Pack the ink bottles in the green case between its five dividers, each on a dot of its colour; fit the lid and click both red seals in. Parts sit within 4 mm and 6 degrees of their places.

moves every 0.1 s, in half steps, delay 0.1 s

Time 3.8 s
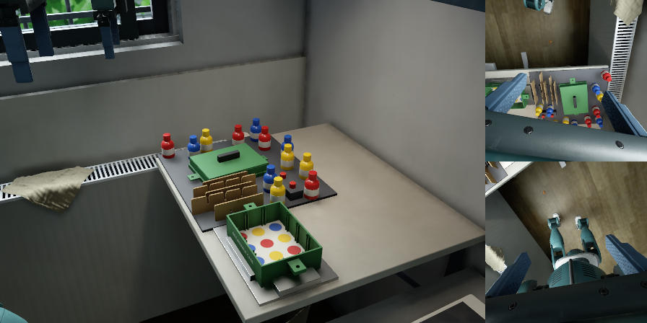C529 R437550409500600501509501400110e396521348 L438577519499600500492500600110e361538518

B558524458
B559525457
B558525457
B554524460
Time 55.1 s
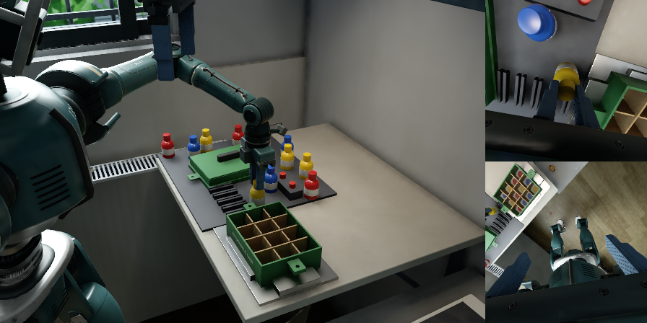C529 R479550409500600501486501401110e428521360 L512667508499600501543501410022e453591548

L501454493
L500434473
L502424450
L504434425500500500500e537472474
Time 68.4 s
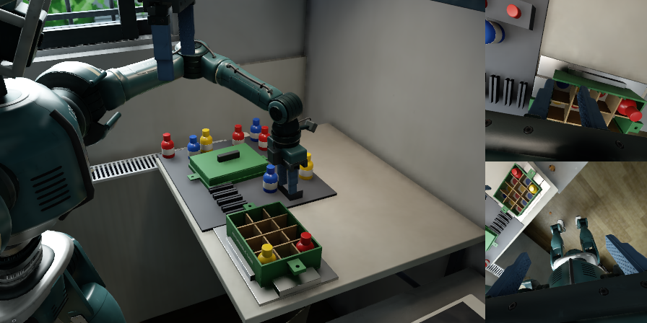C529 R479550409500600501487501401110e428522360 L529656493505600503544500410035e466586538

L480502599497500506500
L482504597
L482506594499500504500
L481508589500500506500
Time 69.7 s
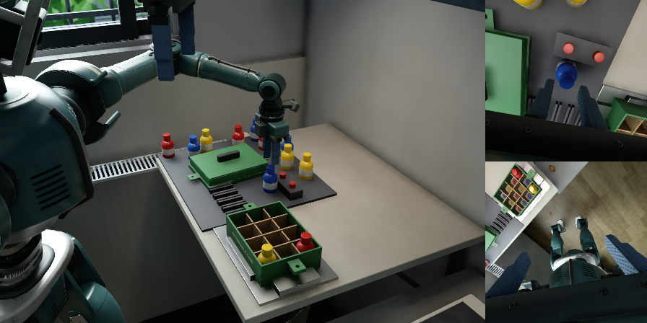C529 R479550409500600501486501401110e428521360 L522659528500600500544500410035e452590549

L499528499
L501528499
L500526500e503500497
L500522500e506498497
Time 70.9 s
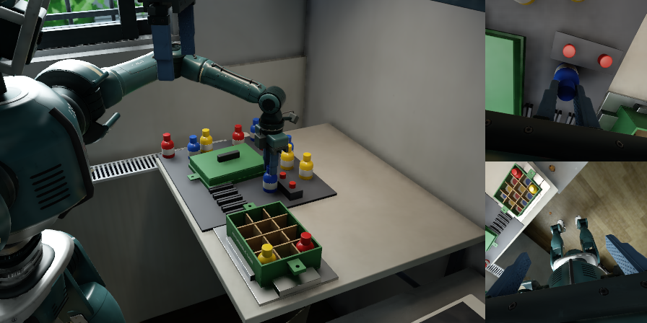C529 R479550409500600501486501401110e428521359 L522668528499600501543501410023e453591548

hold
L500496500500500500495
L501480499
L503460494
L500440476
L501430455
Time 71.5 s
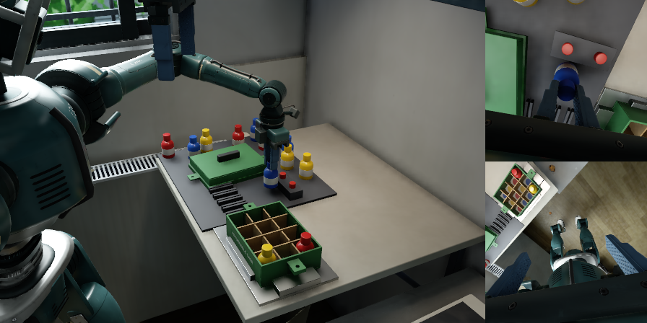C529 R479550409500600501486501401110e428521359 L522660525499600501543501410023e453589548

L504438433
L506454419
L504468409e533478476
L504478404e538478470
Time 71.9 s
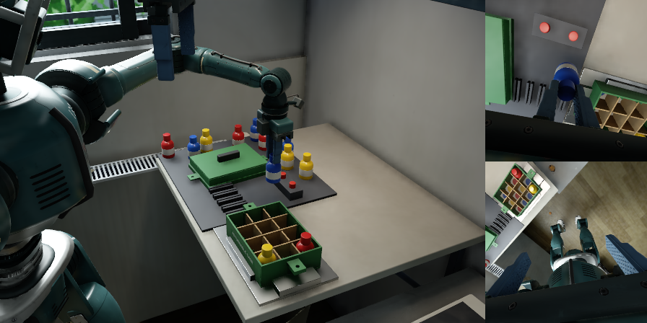C529 R479550409500600501486501401110e428521359 L523649509499600501544501410023e458585544

L506486402e544484464
L506492402e545486460
L505496399
L505500396
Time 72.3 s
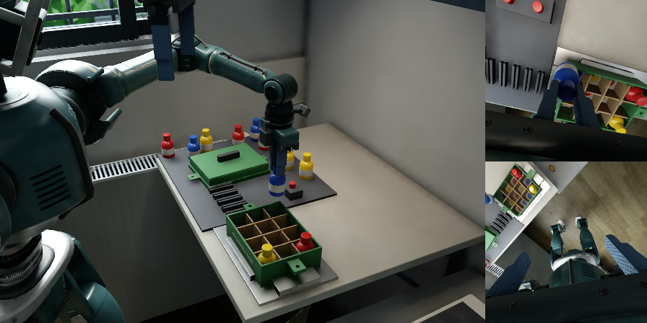C529 R479550409500600501486501401110e428522360 L524647487499600501544502410023e468582535

L505502399
L504500401
L506500402e541494440
L506502405e539488433
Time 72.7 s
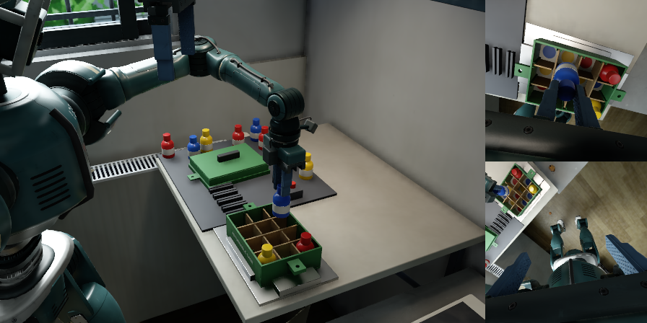C529 R479550409500600501487501401110e428521360 L525647464499600501544501410023e479581522

L506506408
L506508413
L504512433
L502514459
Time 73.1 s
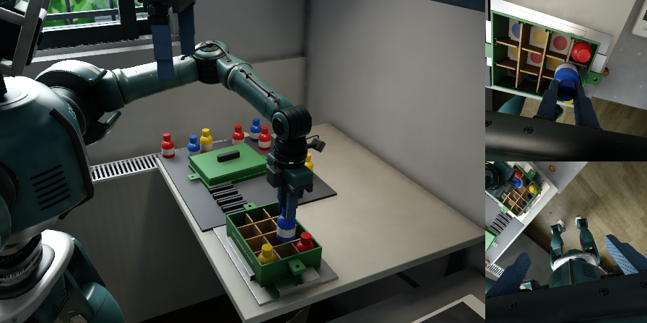C529 R479550409500600501486501401110e428521360 L526650445499600501544502410023e486581508

L501510482
hold
hold
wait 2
L500510500
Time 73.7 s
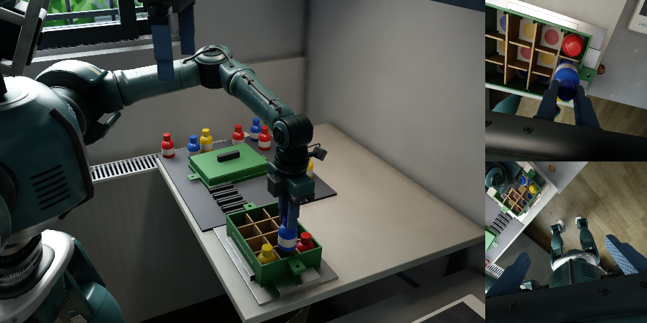C529 R479550409500600501486501401110e428521360 L526650444499600501544501410023e487582506

L497520500
L497532500
L500538500
L501546501e501516499
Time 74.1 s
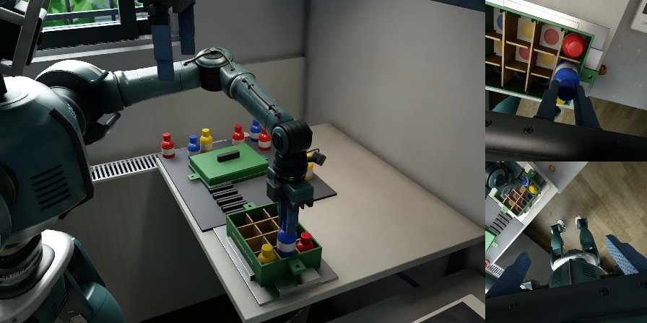C529 R479550409500600501486501401110e428521360 L526656444499600501543501410023e487585506

L500550500e501520499
L500542500e501520499
L500532500e503512494
L500518500
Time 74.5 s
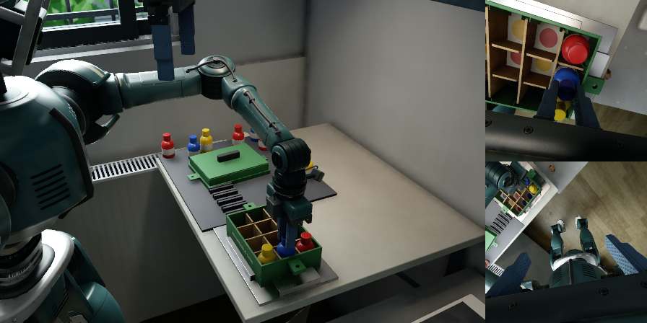C529 R479550409500600501486501401110e428521359 L526665444499600501543501410023e488589504

hold
hold
hold
L500500500500500500513
hold
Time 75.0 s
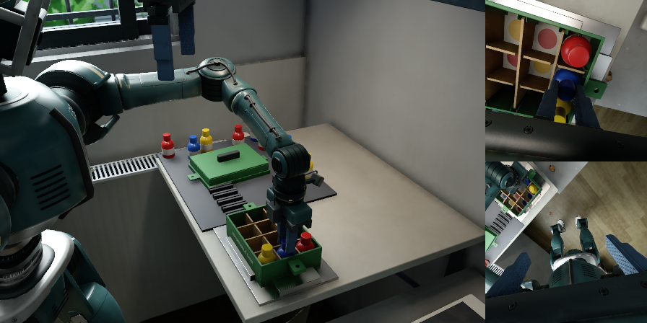C529 R479550409500600501486501401110e428521360 L526667444499600501543501410026e488589504

hold
hold
L500490500
L500470500
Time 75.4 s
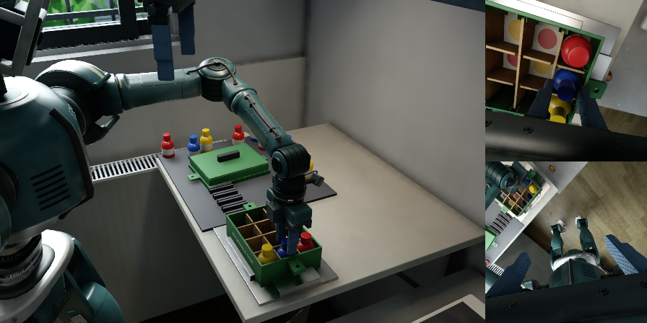C529 R479550409500600501486501401110e428521360 L526666444499600501543501410036e488589504

L505456521500498497500
L514458556501496496500
L521472584504494496500
L524482595504492496500e471486558
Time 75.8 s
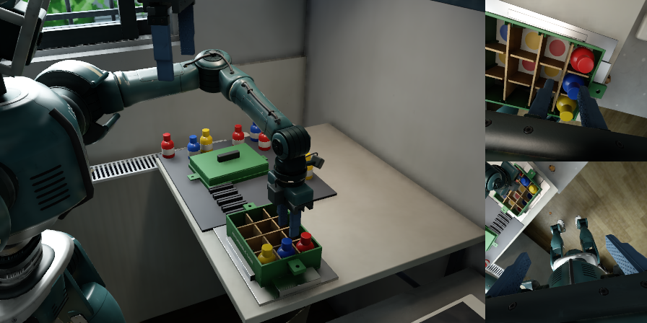C529 R479550409500600501486501401110e428521360 L529658455502600502546501411036e484585513

L523490599505492494500e470490557
L524494601505494494500e470492551
L524496601505494494500
L526496602504492493500
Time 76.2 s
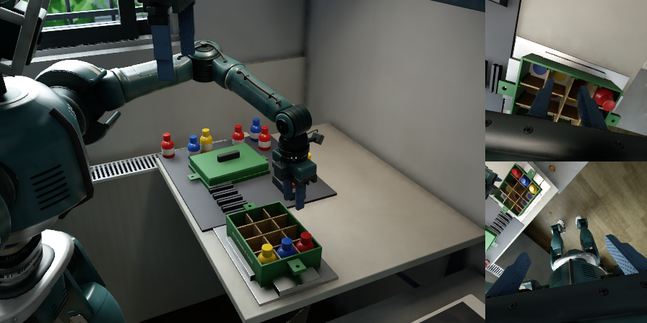C529 R479550409500600501486501401110e428522360 L534656477506600506551502414036e478584524

L524498604504492493500
L523500602505492494500
L526500602507492493500e474502531
L526500602505492491500e473500530
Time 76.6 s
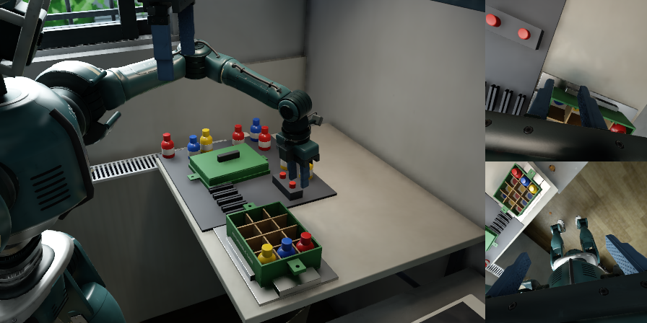C529 R479550409500600501487501401110e428521360 L539656499511599510556502417036e471585533

L524500601504492493500e478502524
L523500599505492494500e478506521
L524502598505494494500e484504515
L523502597504494493500
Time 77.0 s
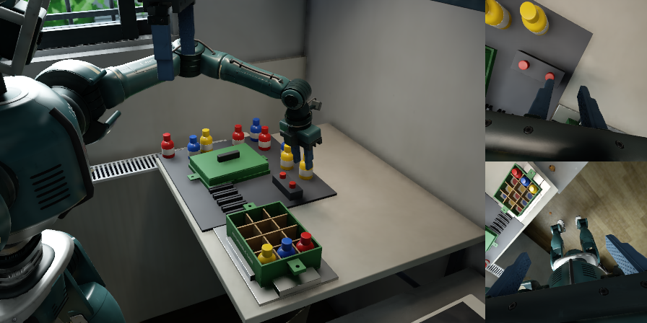C529 R479550409500600501486501401110e428521359 L545656524516598514561502421036e467586537

L524502595504492493500
L523506594505492494500
L519510580505494494500
L514512559503496494500
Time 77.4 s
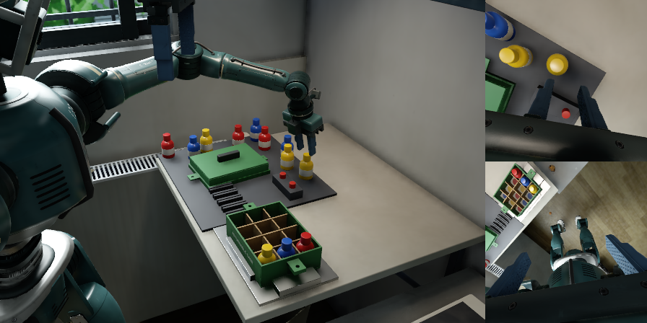C529 R479550409500600501486501401110e428521359 L550657541519597518565501424036e466589539

L509510535
hold
L501500501
hold
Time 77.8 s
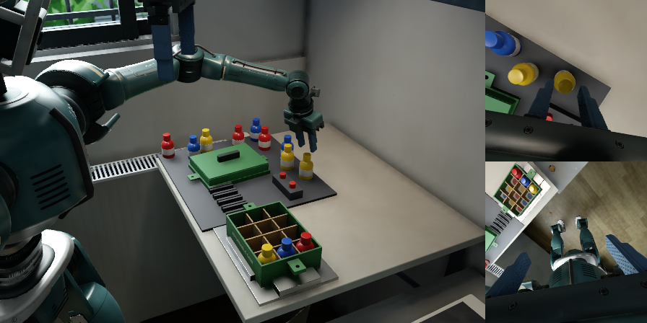C529 R479550409500600501486501401110e428521360 L551659546520596518565501424036e466590538

hold
L500512500
L500522500
L501528499
L501528499501500499500
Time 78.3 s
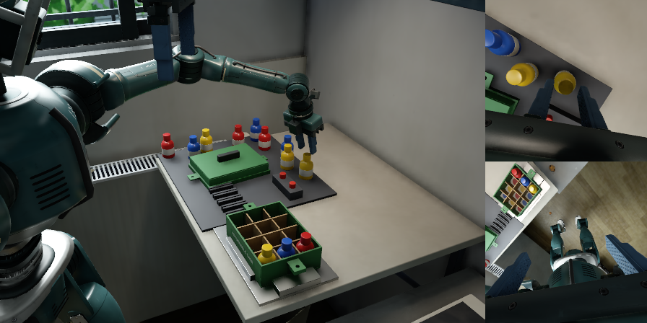C529 R479550409500600501486501401110e428521360 L551662546520596518565501424036e467591538

L500526500
L500522500
L499514499
hold
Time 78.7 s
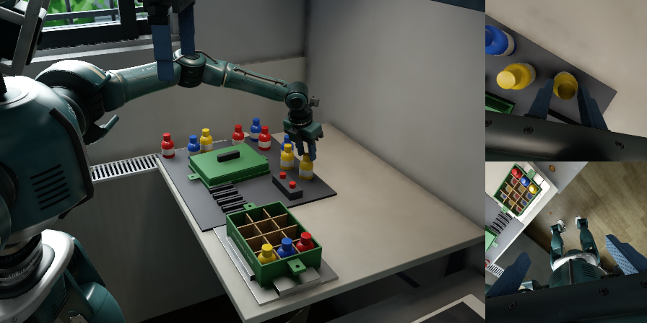C529 R479550409500600501486501401110e428521360 L551667546520596519565501424036e467593537

hold
L500498500500500500482
hold
hold
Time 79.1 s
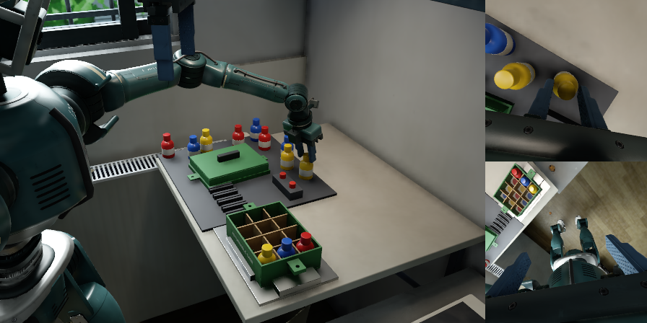C529 R479550409500600501486501401110e428521360 L551667546521596519565501424028e467593538

hold
L500496500
Re501500501 L500480500e500484500
L500460494
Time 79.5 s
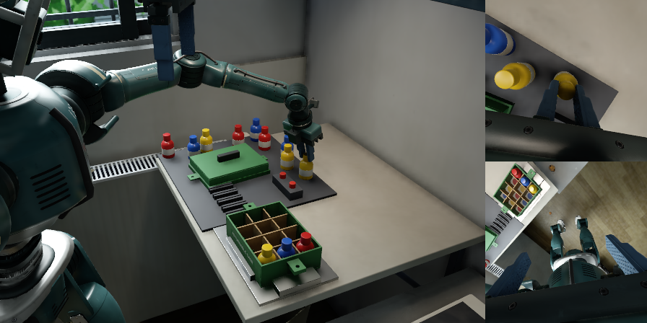C529 R479550409500600501486501401110e428521360 L551665546520596519565501424022e467592538

L493442475
L484434455
L477440436
L474454422
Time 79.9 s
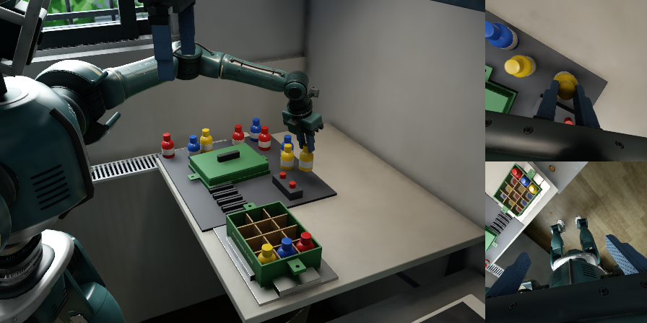C529 R479550409500600501486501401110e428521360 L548652537521596519565501424022e464586540

L473468413
L472478409e505482494
L470486405e509482490
L469490404e512484487
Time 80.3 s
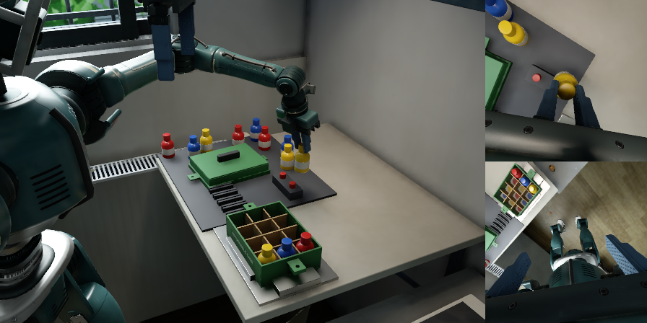C529 R479550409500600501486501401110e428521360 L542647517521596519565501424022e464583540

L470496405
L470498405
L469500404
L469500404
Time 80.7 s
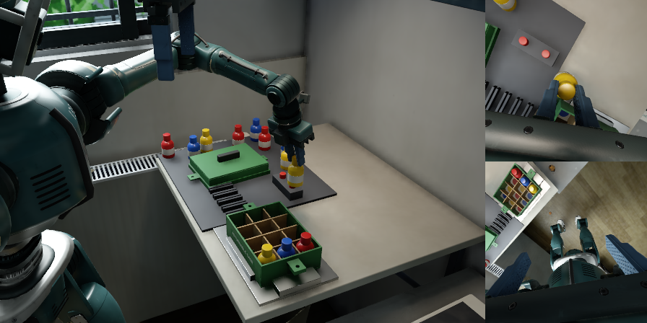C529 R479550409500600501486501401110e428521360 L536646498521596519565501424022e468581535

L470500405
L472502406e535486456
L470504408
L472502409
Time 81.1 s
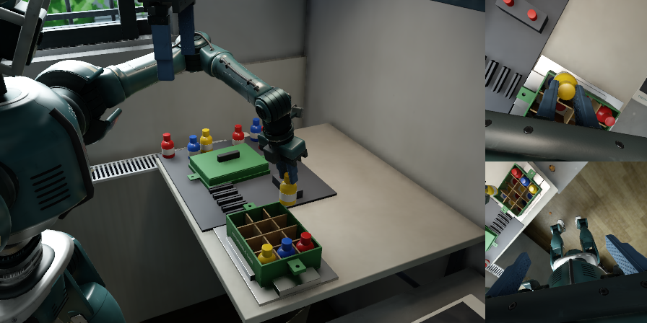C529 R479550409500600501487501401110e428521360 L528647475521596519565501424022e476578526

L472506412
L474508419
L479512437e524500456
L485514460e516498468
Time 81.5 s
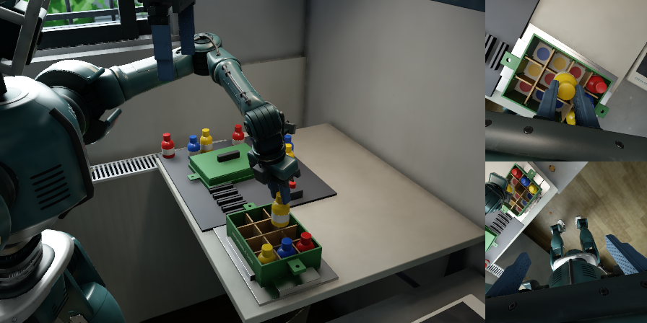C529 R479550409500600501486501401110e428521360 L523648459521596519565501424022e482578515

L493510480
hold
hold
hold
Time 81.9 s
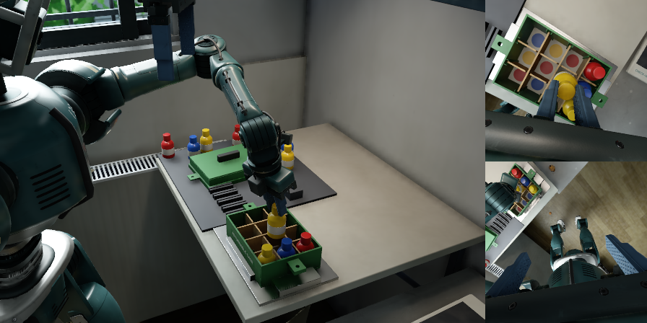C529 R479550409500600501486501401110e428521359 L522650455521596519565500424022e483578513

L500508500
L500520500
L500532500
L500540500
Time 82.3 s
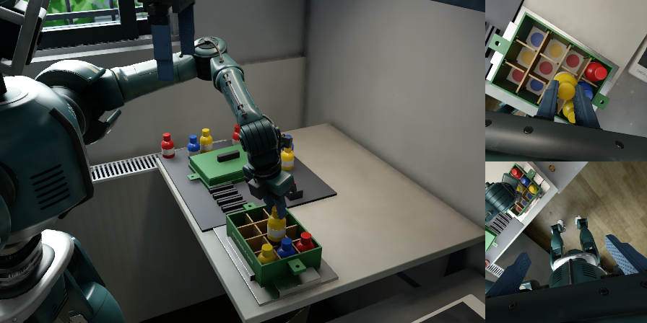C529 R479550409500600501486501401110e428521359 L522655455521596519565501424022e484580513

L500546500
L500550500
L500542500
L500532500
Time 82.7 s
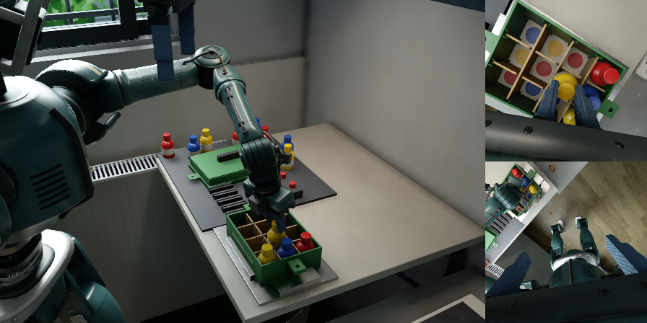C529 R479550409500600501486501401110e428521359 L522664455521596519565501424022e485586512

L500516500
L500504500
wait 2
L500502500499500501513
hold
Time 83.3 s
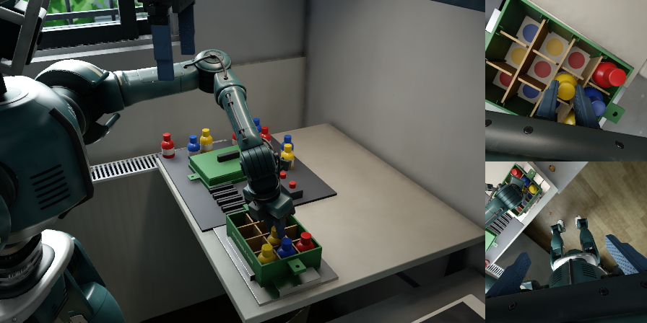C529 R479550409500600501486501401110e428521359 L521666455521596519565501424022e485587511

hold
hold
L500488500
L500466503e496480504
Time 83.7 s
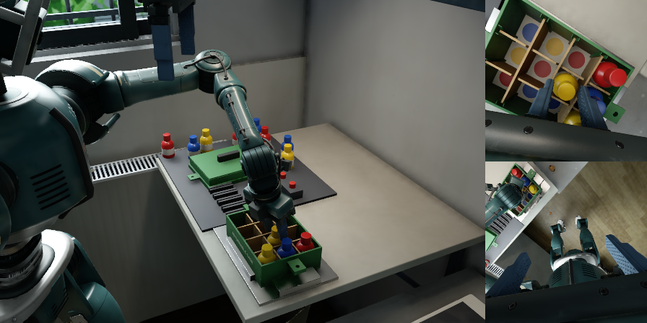C529 R479550409500600501486501401110e428521359 L521665455520596518565501424035e485587512

L504456522e488472519
L508462559
L512474587497500503500
L514484600
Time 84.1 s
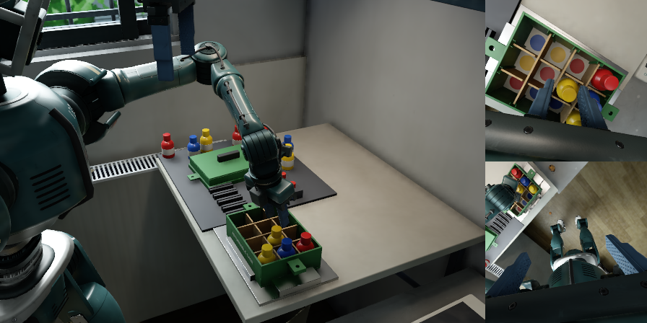C529 R479550409500600501486501401110e428521359 L523658464520596518565500424035e479582521

L515490603497500503500
L516494604499500504500e453498557
L516496604499500504500
L516498604497498503500
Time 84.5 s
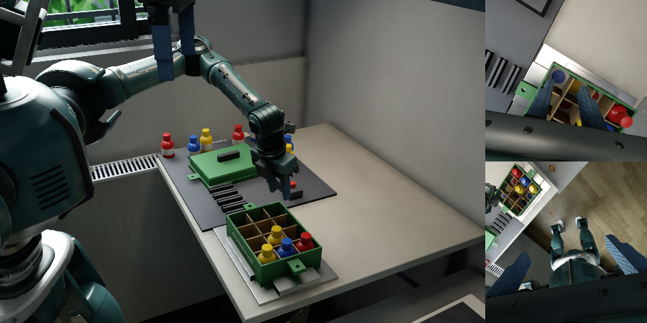C529 R479550409500600501486501401110e428522360 L527656489517597516565501424035e469583535

L516498604497498503500
L515500606
L516500607497500503500
L516500604497500503500e473502521
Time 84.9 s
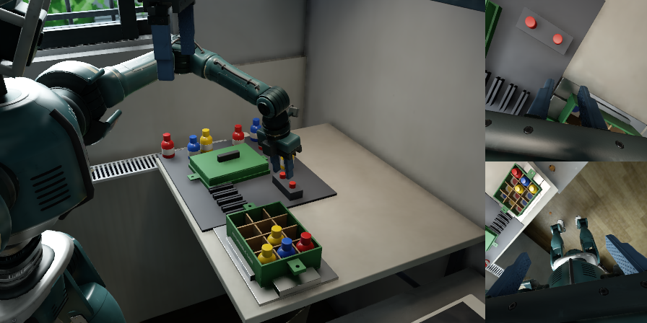C529 R479550409500600501487501401110e428522360 L530656510515598514566501425035e459586544

L516500604499500501500
L515502603499500501500
L516504601499500504500
L516502598499500504500
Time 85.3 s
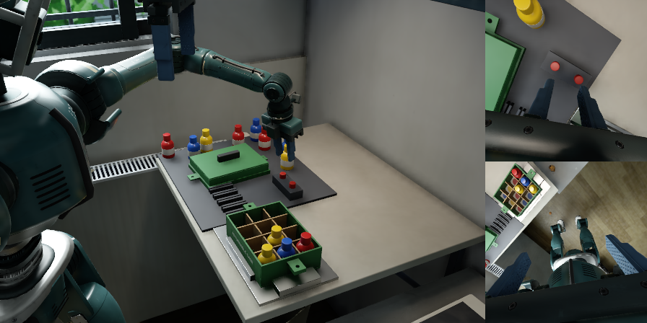C529 R479550409500600501486501401110e428521360 L533656533512599512566501425035e455587546

L516504596497500503500
L514506594
L512508582499500501500
L508510562e519500488
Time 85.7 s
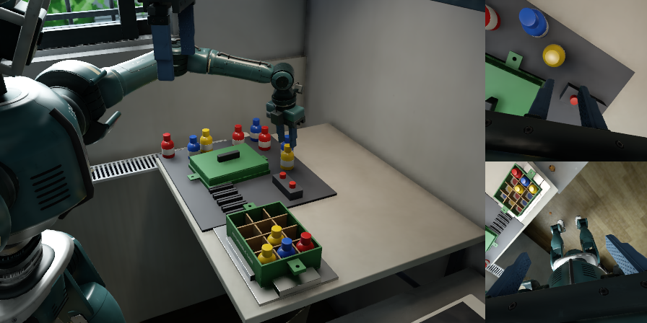C529 R479550409500600501486501401110e428521360 L536657554510599510566501425035e457589545

L506510538e514498491
Le506502497
L500502503
hold
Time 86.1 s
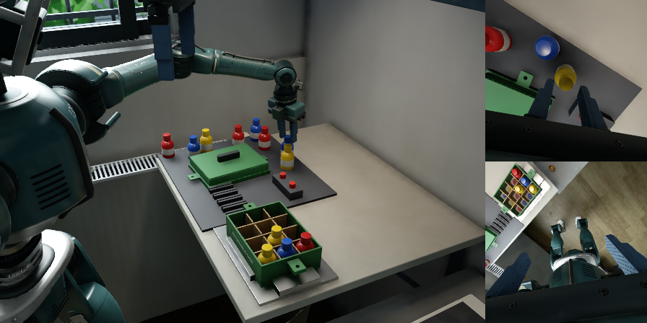C529 R479550409500600501486501401110e428521359 L537659560510599510566501425035e459589544

hold
L500512500
L500524500
L500528500
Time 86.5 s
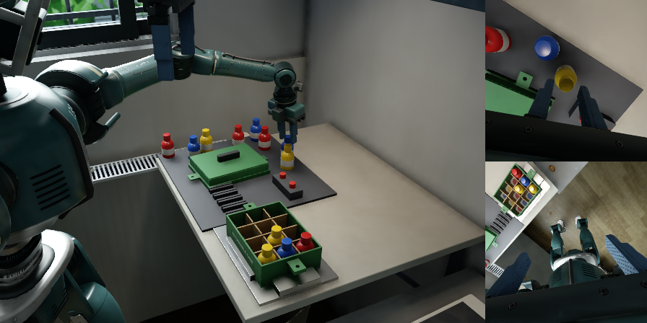C529 R479550409500600501486501401110e428521360 L537661561510599510566501425035e459590544

L501528499
L500526500
L500522500
L500514500
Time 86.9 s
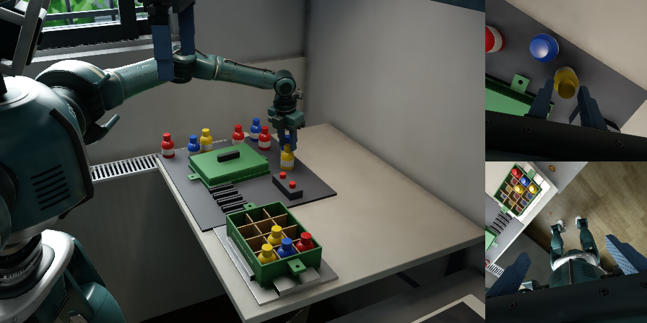C529 R479550409500600501486501401110e428521360 L537667560510599510566501425035e461593543

hold
hold
L500500500500500500483
hold
hold
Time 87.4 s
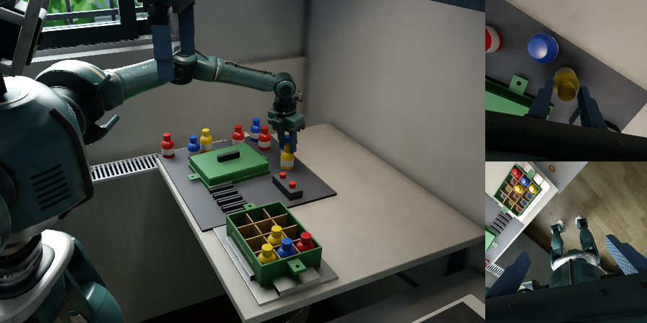C529 R479550409500600501486501401110e428521360 L538667560510599510566501425027e461593543

hold
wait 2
L500496500500500500495
L499478499
L498456493
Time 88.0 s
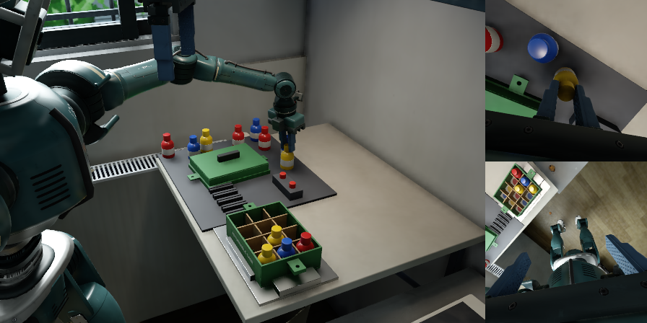C529 R479550409500600501486501401110e428521360 L537666560510599510566501425022e460592543

L497436470
L495430446
L493438428e488472508
L490456413e492474503
